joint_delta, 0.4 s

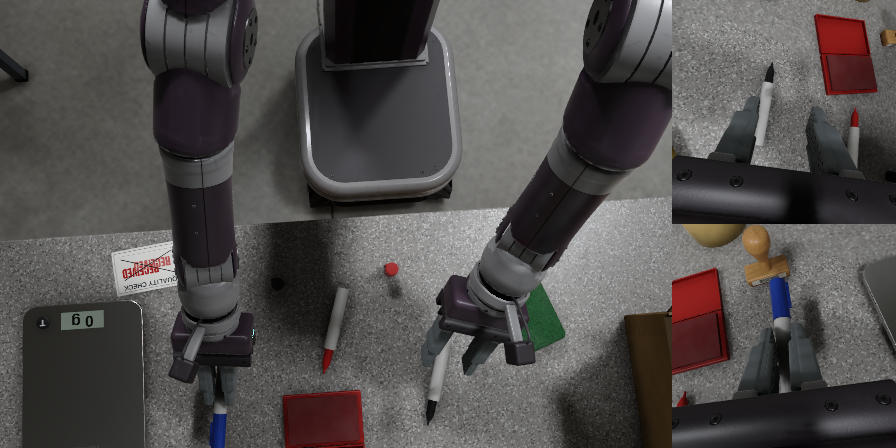R joints 14 47 77 22 156 14 18, 618 -303 64, 72 -8 -69, -11 -99 0, 16. L joints -16 56 27 77 157 24 29, 593 -1 96, 58 -33 -74, -27 -94 21, 46. Torso joints 872. Camera 547 -145 968, -15 1 -99, 7 100 0

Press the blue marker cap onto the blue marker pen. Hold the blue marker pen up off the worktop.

R496565482443549483466484 L493487552466592518351500
